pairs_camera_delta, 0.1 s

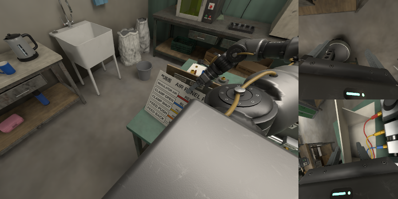R 224 -50 702, -61 58 54, 53 -21 82, 50. L -433 635 197, -6 67 74, -60 -61 51, 110. Base. Head -48 50. Camera 745, 0 -64 -77

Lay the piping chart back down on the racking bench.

R: position x=-2 y=+2 z=-2 rotation rx=+0.1 ry=-0.1 rz=+0.0 | base forward=+0 left=+0 turn_left=+0.0 | head pan=+0.2 tilt=+0.0
